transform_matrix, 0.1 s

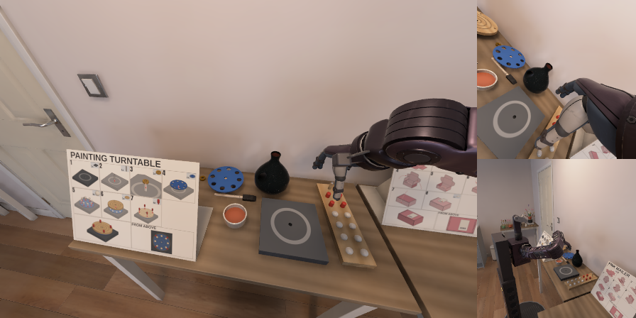R 402 -219 274, 0 0 -100, 100 0 0, 81, tips 13 -9 104, 20 87 105, 5 89 105, -9 33 57, -18 33 51. Base. Camera 136 -5 549, 78 -2 -62, -3 -100 0
matrix: 0.000 1.000 -0.001 0.402 1.000 0.000 0.002 -0.219 0.002 -0.001 -1.000 0.274; gripper: 0.081; thumb: 0.013 -0.009 0.104; index: 0.020 0.087 0.105; middle: 0.005 0.089 0.105; ring: -0.009 0.033 0.057; little: -0.018 0.033 0.051
base: 0.000 0.000 0.000

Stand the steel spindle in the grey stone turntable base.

matrix: 0.001 1.000 -0.001 0.413 1.000 -0.001 0.001 -0.231 0.001 -0.001 -1.000 0.262; gripper: 0.060; thumb: 0.013 0.004 0.105; index: 0.020 0.074 0.105; middle: 0.005 0.076 0.105; ring: -0.009 0.034 0.056; little: -0.018 0.032 0.051
